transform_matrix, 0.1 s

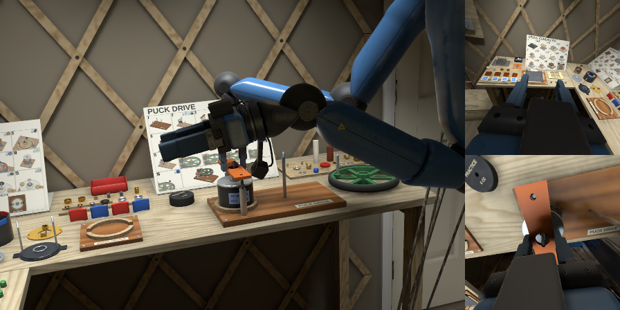R 586 -167 138, 0 0 -100, -82 -57 0, 46. L 482 402 344, 89 41 -20, 42 -91 0, 56. Base. Camera 119 1093 531, 34 -91 -26, -94 -33 -7
right matrix: 0.570 -0.822 -0.003 0.586 -0.822 -0.570 0.005 -0.167 -0.006 0.000 -1.000 0.138; gripper: 0.046
left matrix: 0.183 0.421 0.888 0.482 0.081 -0.907 0.413 0.402 0.980 -0.004 -0.200 0.344; gripper: 0.056
base: 0.000 0.000 0.000

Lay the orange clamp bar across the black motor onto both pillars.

right matrix: 0.570 -0.822 -0.002 0.586 -0.822 -0.570 0.004 -0.167 -0.005 -0.001 -1.000 0.134; gripper: 0.036
